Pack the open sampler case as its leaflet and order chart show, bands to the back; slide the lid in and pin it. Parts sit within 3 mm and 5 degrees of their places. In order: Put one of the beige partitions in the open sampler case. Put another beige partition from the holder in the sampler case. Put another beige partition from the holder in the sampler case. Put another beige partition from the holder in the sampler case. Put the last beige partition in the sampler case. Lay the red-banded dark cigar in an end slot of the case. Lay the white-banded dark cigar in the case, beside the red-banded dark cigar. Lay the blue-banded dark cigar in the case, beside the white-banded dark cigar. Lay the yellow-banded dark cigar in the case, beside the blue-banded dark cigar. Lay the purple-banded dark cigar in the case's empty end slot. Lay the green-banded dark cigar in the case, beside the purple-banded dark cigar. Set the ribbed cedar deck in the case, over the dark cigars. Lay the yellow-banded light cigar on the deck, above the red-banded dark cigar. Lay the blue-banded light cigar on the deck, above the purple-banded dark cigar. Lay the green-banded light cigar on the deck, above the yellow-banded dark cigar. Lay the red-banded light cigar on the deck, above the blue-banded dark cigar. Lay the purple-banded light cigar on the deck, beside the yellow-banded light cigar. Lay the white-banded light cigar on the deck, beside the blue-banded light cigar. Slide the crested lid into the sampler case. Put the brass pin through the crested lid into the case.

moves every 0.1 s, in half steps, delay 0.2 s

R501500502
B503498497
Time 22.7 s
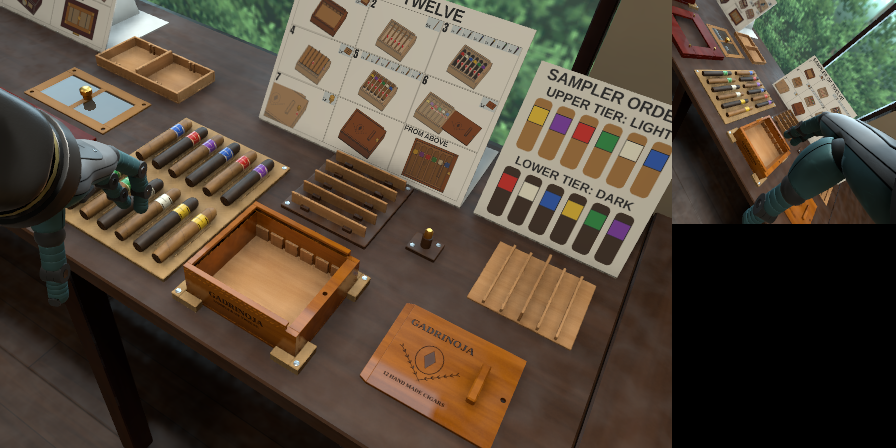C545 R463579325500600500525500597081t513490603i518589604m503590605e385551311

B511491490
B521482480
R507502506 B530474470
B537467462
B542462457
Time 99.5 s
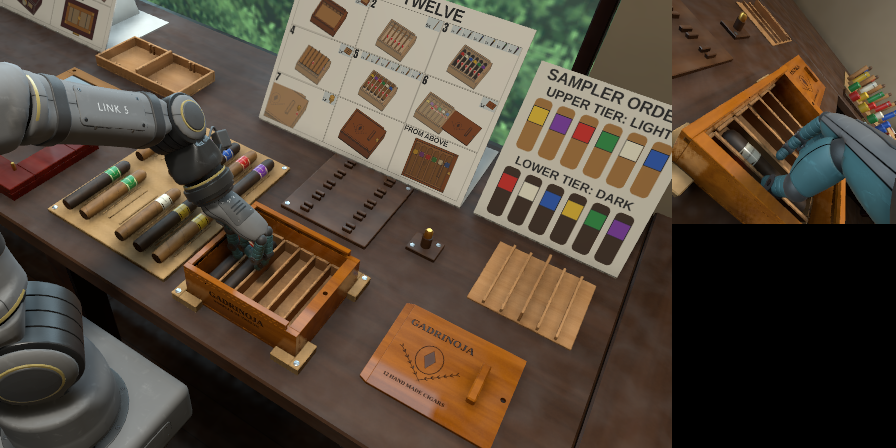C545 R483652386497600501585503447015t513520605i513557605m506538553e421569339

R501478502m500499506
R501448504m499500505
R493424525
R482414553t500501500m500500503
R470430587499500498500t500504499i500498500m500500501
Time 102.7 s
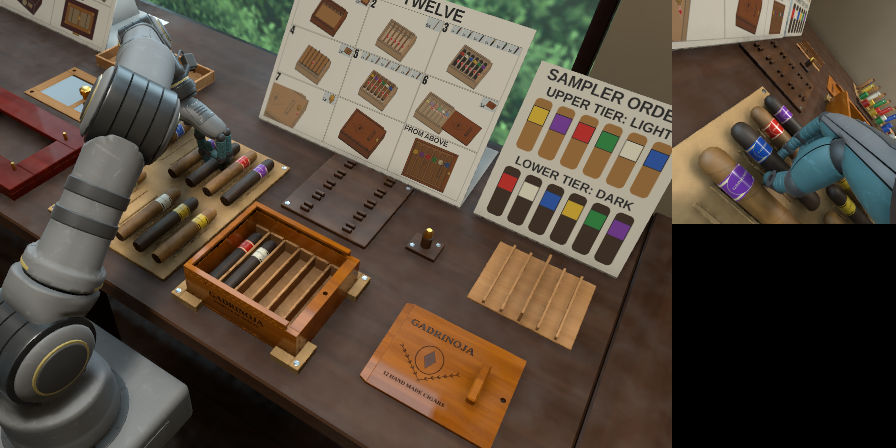C545 R462656443501600499585498447008t512525605i513555605m505536562e454591381

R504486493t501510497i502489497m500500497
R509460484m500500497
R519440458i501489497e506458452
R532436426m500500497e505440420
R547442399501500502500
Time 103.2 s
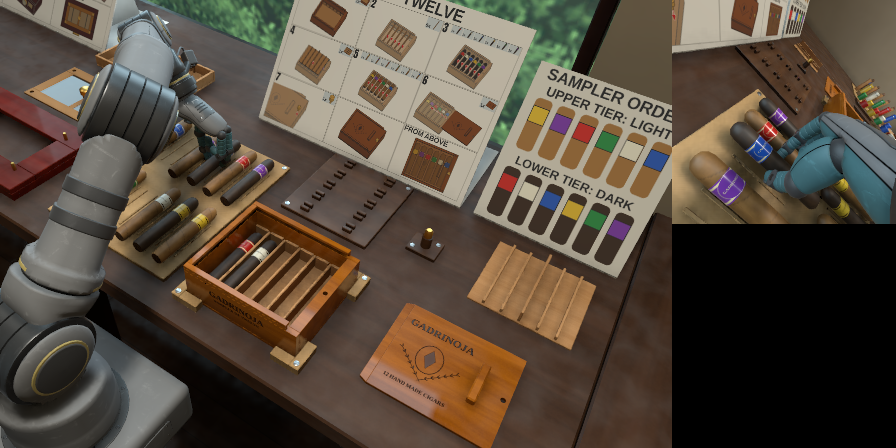C545 R463653442501600499585498447007t513526604i514555605m505536557e454590380

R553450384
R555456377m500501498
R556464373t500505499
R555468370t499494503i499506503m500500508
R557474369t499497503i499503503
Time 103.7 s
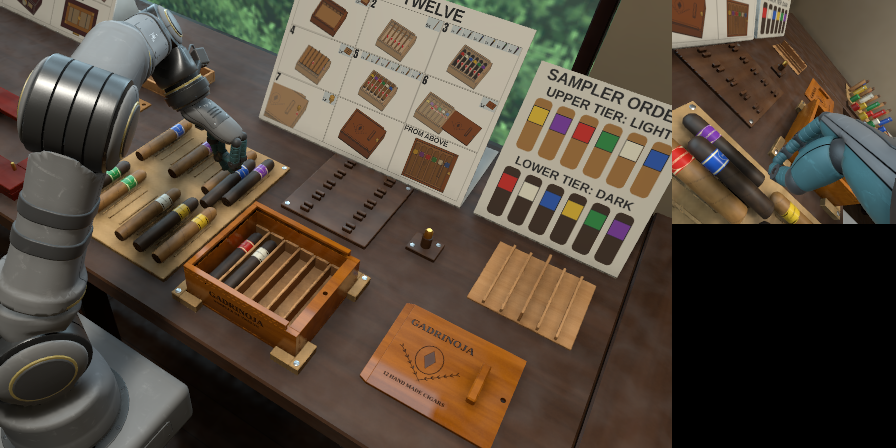C545 R472642421500600501585500448000t514535602i514545603m505537554e451576359

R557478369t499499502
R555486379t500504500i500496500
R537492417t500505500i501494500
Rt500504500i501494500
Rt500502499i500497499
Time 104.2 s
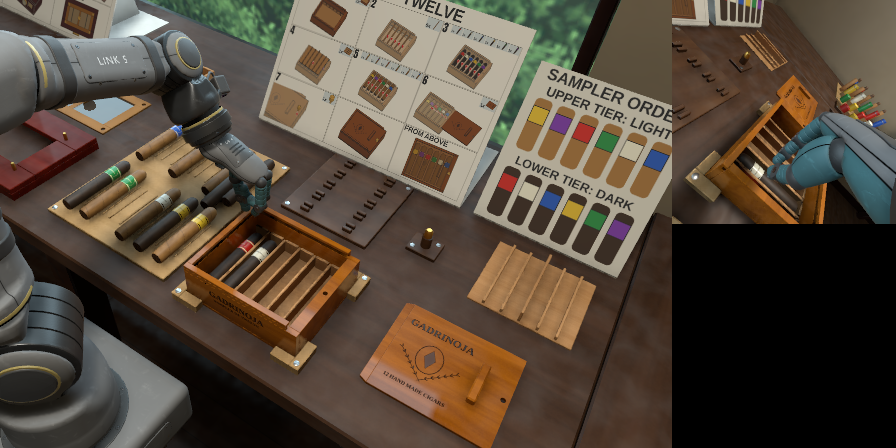C545 R483637395500600500585500447000t513534604i513547606m505537562e424569342

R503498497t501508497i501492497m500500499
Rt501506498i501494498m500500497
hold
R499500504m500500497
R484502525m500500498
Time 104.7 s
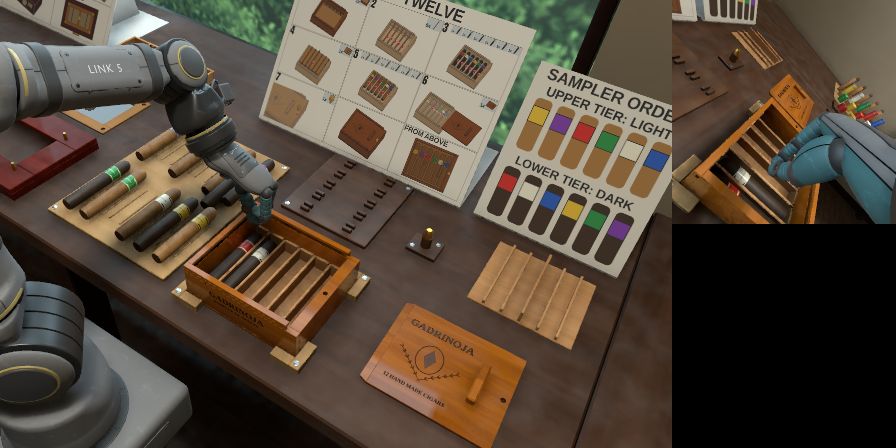C545 R485637392500600500585500447000t513536604i514544606m505537560e419570340

R466504551i501495499
R446512578t500500499i500499499
R434522595t500491500i499507500m500500502
R428532604t500485500i498516501m500500504
R428540604500500500500t500486500i499513500m500500504
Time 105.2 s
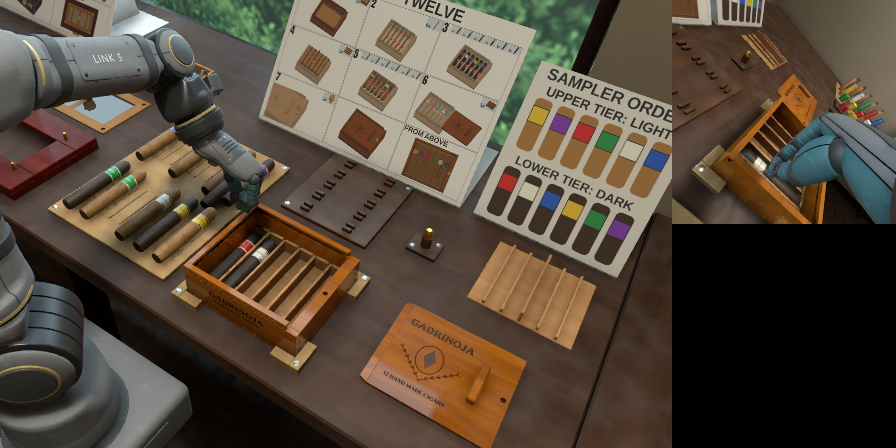C545 R478638400501600499585499447000t512535604i514545606m505537558e424569342

R435546591m500500502
R449550573501502498500i500503499m500500501
R468540545
R483524522
hold
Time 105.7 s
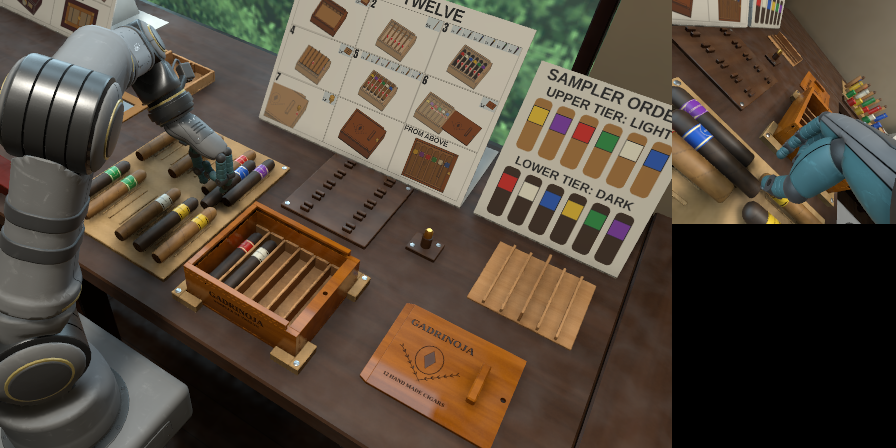C545 R465646419501600499585498447015t512520604i513558605m505537562e448574356

hold
R502500501
hold
R502506501502498501500
R502524499504498499500t500501500
R502538499505498497500
R502540499505500497500
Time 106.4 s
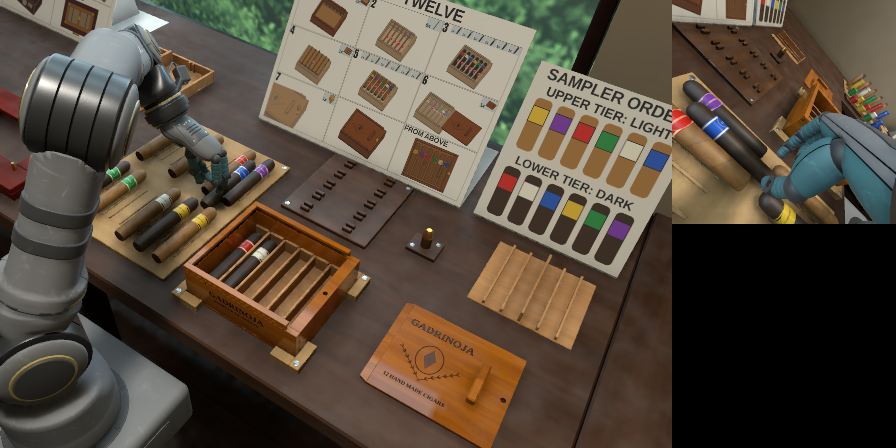C545 R464649420502600499585498447015t513520604i513559605m505537562e451576360

R500532500t500504500i500496500
R502518501502498499500
R502508499500498500500t500504500i500496500
Rt500503500i500495500
Rt500499500i500499500
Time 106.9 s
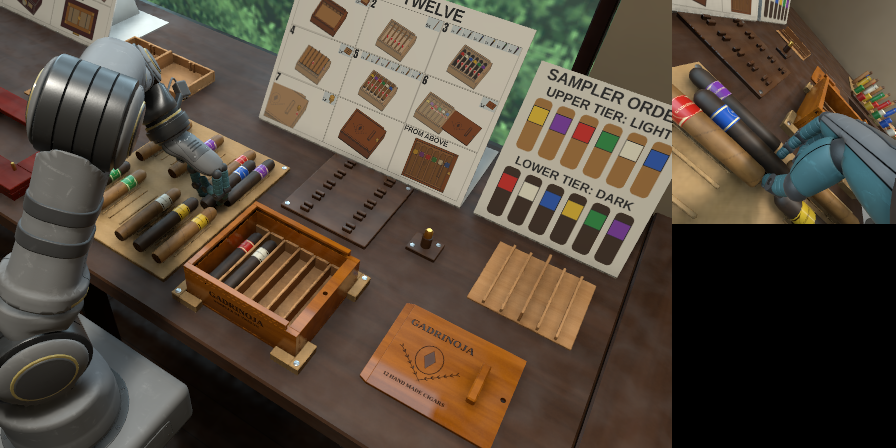C545 R464655421503600502585498447011t513523604i513557605m505537562e452577361

R500500500t501504499i501495499m500500499
Rt501508498i502491497m500500497
Rt501510497i502490497
Rm500500497
Rt500510497i501490497m500500497
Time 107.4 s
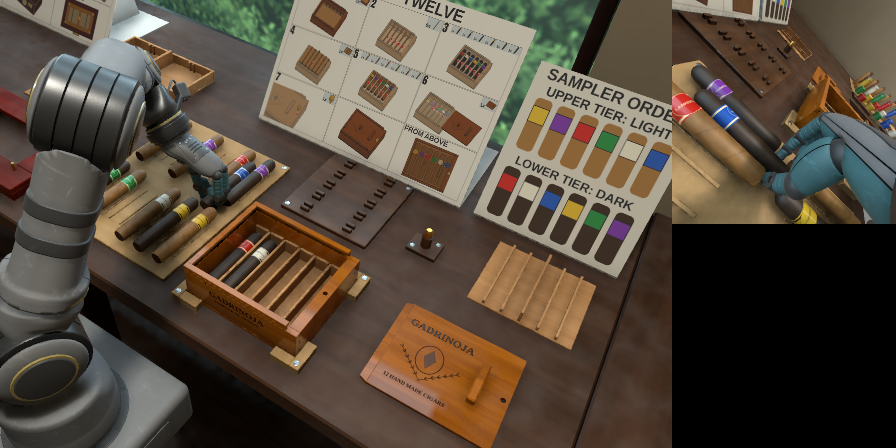C545 R464656420503600502585498448009t513524604i513554605m505537561e452577361

hold
R502498501m500500497
R502490501
R502480501
R500466500m500500498e494492486
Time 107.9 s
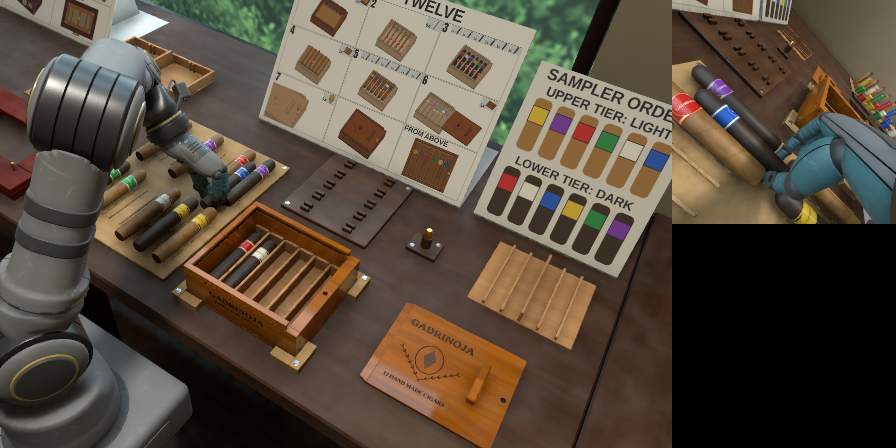C545 R464656420503600502585498448008t513525604i513554605m506537556e452577361

R501454498e491490483
R501462498
R502476501t501510498m500501498
R502490501
hold
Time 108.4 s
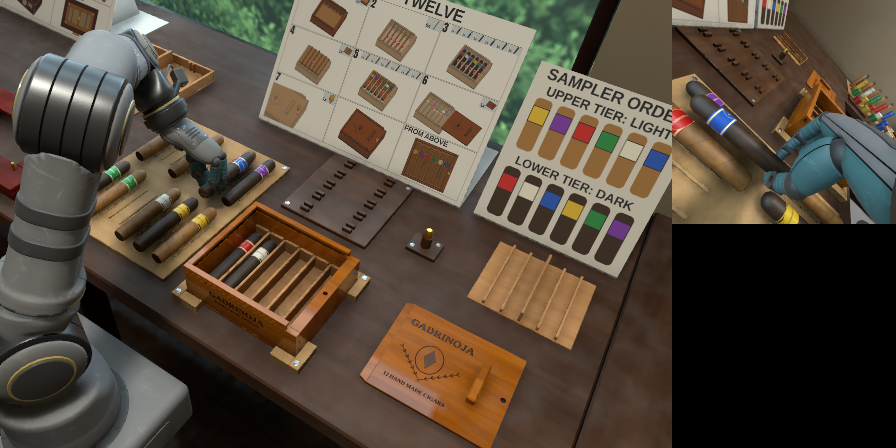C545 R464649420503600502585499448008t513525604i513554605m506537554e450575358

hold
R509480478
R519462456
R530448427
R537450409499502502500
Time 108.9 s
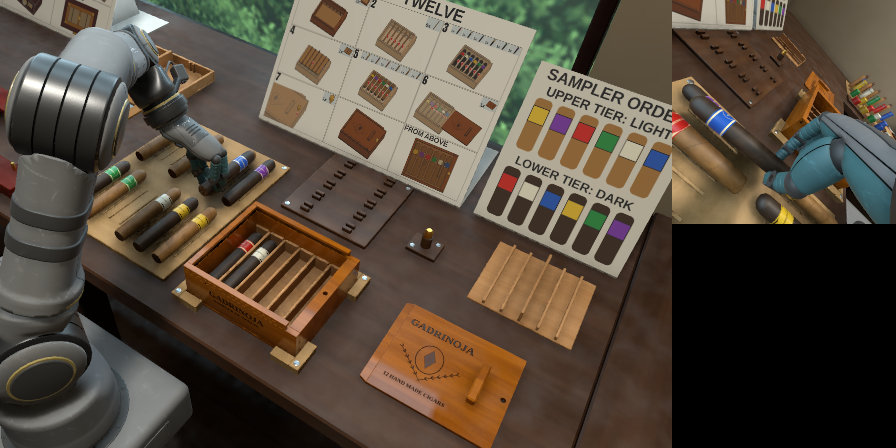C545 R465647419503600502585499448008t513525604i513554605m506538553e449574357

R541454395
R543460390
R544464386500502500500
R547468384
R547476384
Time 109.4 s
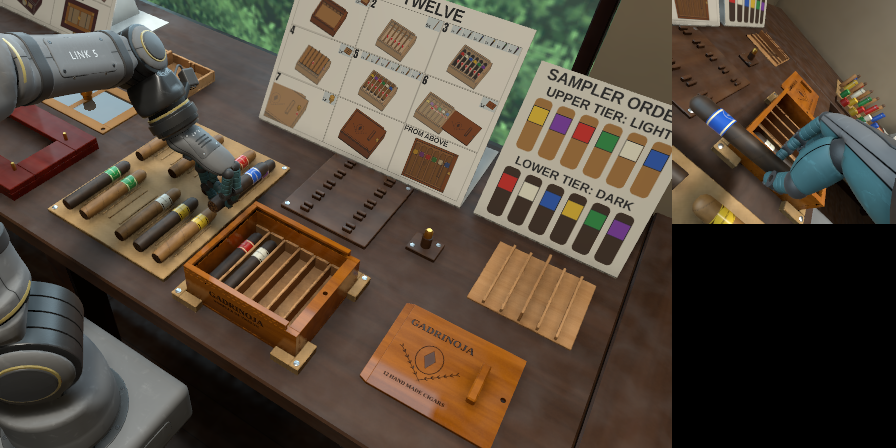C545 R472637399502600502585499447008t513525604i513554605m506538552e421569342

R546488386499502502500e452520450
R537508403e475514457
R530524426e493506467
R517526455e499502481
R511516478e503500490
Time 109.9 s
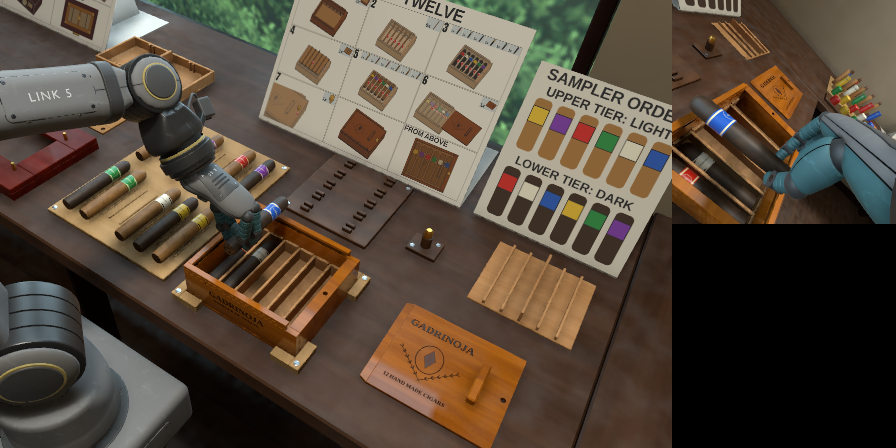C545 R481635377501600503584501446008t513525604i513554605m506538552e405574331

Rt502510497e501500496
hold
hold
hold
R501526502
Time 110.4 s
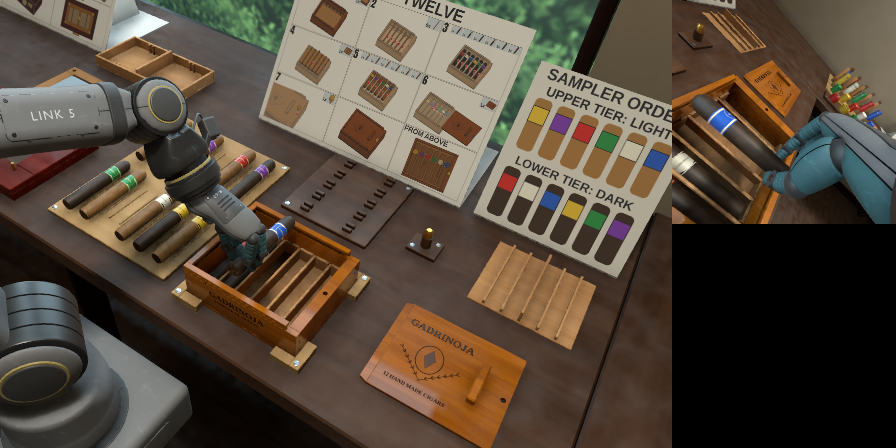C545 R483637373501600503584500446008t513525604i513554605m506538552e405575329

R501550502
R501566502498498501500
R502564501
R502554501500498500500
R500542500t501508498i501493498
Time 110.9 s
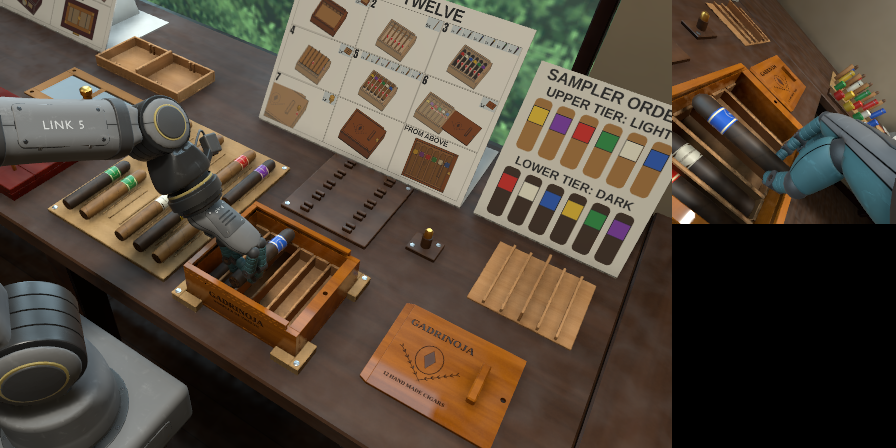C545 R483645373501600502584500446008t513525604i513554605m506538552e406574330

R500526500502498501500t500503499i500497499
R502512501t500499500i500501500
R502504501500498500500i500501500
Rt500498500i500502500
Rt500498500i500502500
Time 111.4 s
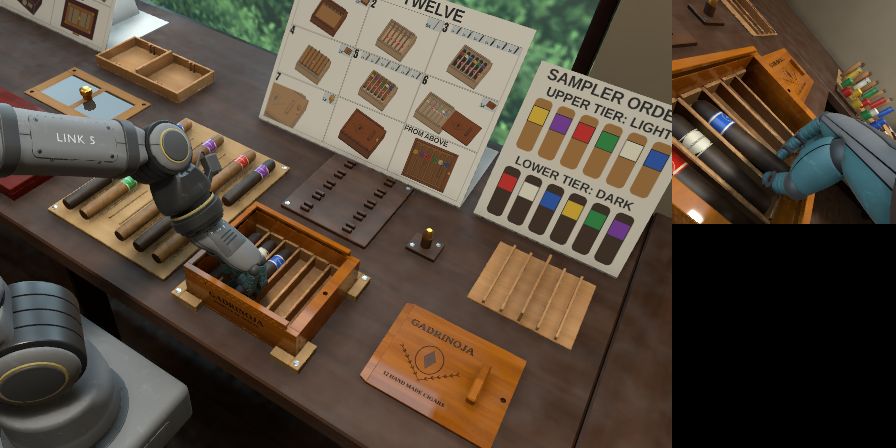C545 R483652373501600502585500447010t513524604i513555605m506538552e409573332

Rt500497500i500502500
Rt500497500m500499504
Ri500501500m500500505
R507498511i500501500m500500505
R517494526499500502500m500500505
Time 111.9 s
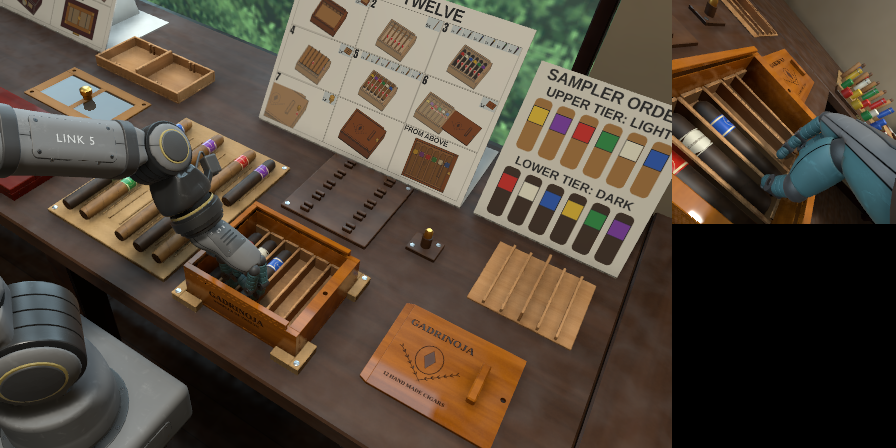C545 R483652373501600502585500448014t513521604i513558605m506537554e409573332

R527494541498500501500m500500504
R535496552497502503500m500499503
R531500545m500499502
R521502529m500500501
R509502513500500500500m500500501
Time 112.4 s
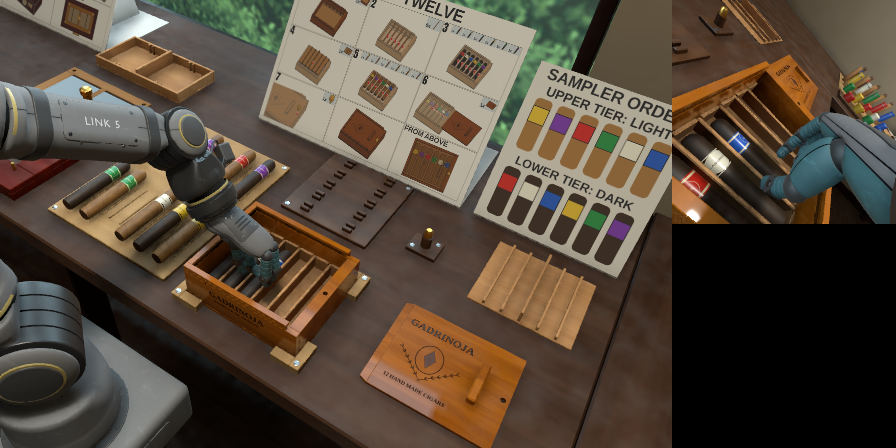C545 R487651379500600500585500447015t513520604i513559605m506537561e416570336

R503500505
Rt500505500i500495500
hold
Ri500495500
Rt500504500i500495500
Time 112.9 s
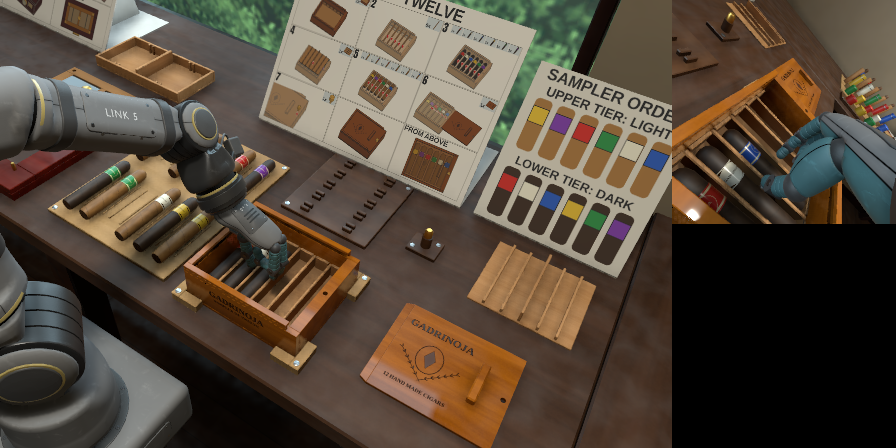C545 R488651382499600500585501447012t513522604i513557605m506536562e421569338

Ri500495500
Rt499504500i500495500
Rt499504500i500496500
Rt500504500
Rt501503499i501496499
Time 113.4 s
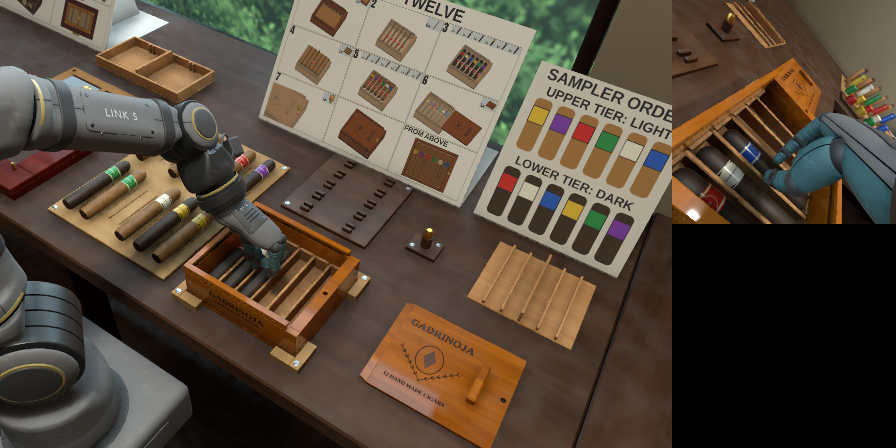C545 R488651382500600500585500447003t513528604i513549606m506536562e421569338

Rt501507498i501492497m500500498
Rt500501500i500501500m499500500
Ri500503501
Rm500500501
hold
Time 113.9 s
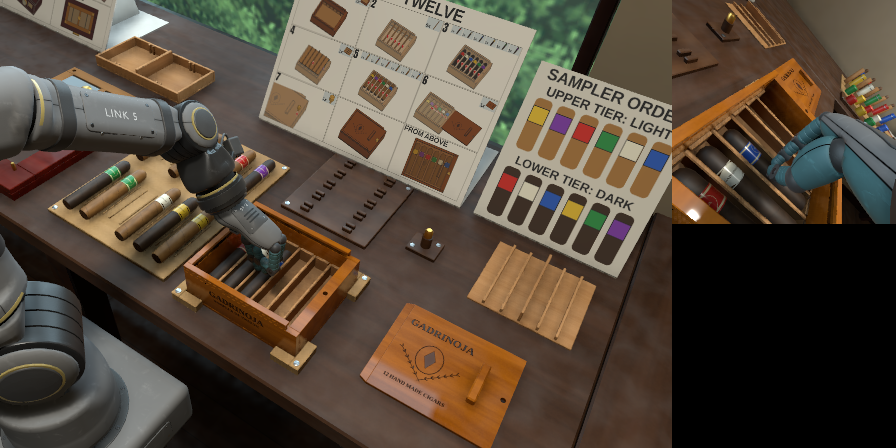C545 R488651382500600500585500447000t513533604i514545605m505536561e421569338

hold
R500504500496500493500
R500506500491500487500
R500510500491500487500
R500512500
R500510500
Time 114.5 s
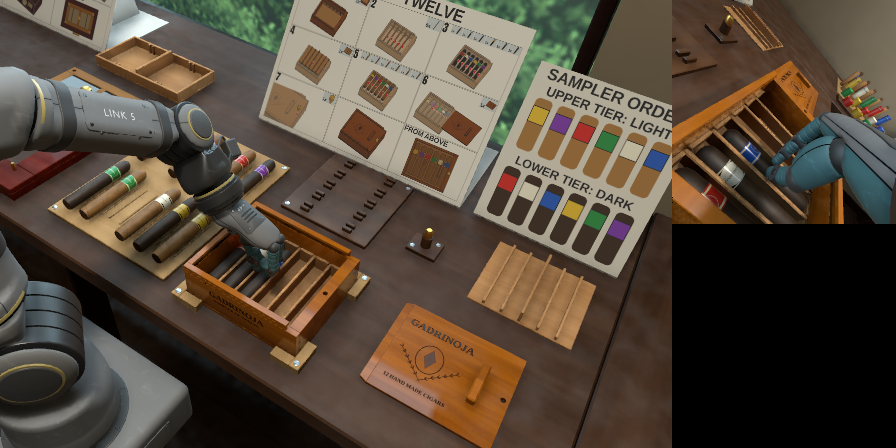C545 R488652382504600498585495447000t513531604i514547605m505536562e421569339

R500508500
Ri499501500
R501504502
R503504503t499497501
R505504506i499502501
R505504506t500496502
